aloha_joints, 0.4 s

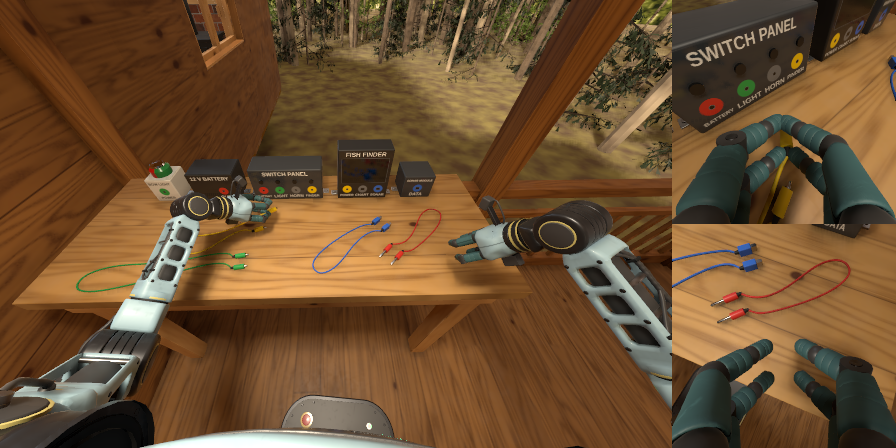R joints 10 55 -5 123 61 -83 94, 479 -278 119, 44 23 -87, 47 -88 0, 20, tips 19 -18 131, 19 18 131, -19 18 131, -19 -18 131. L joints 20 29 -4 88 61 -60 53, 626 266 73, 66 -47 -58, -58 -81 0, 0, tips 19 2 131, 19 -7 133, -19 -5 131, -19 12 131. Torso joints 707. Base. Camera 132 6 565, 67 5 -74, 8 -100 0
[0.349, 0.512, -0.066, 1.536, 1.064, -1.053, 0.919, 0.00, 0.019, 0.002, 0.131, 0.019, -0.007, 0.133, -0.019, -0.005, 0.131, -0.019, 0.012, 0.131, 0.166, 0.963, -0.081, 2.151, 1.063, -1.447, 1.634, 0.18, 0.019, -0.018, 0.131, 0.019, 0.018, 0.131, -0.019, 0.018, 0.131, -0.019, -0.018, 0.131, 0.707, 0.000, 0.000, 0.000]

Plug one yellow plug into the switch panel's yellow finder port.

[0.369, 0.274, -0.221, 1.671, 0.389, -0.995, 1.533, 0.00, 0.019, -0.026, 0.110, 0.019, 0.038, 0.095, -0.019, 0.034, 0.098, -0.019, -0.028, 0.101, 0.164, 0.963, -0.080, 2.152, 1.064, -1.446, 1.633, 0.18, 0.019, -0.019, 0.132, 0.019, 0.018, 0.131, -0.019, 0.018, 0.131, -0.019, -0.018, 0.131, 0.707, 0.000, 0.000, 0.000]
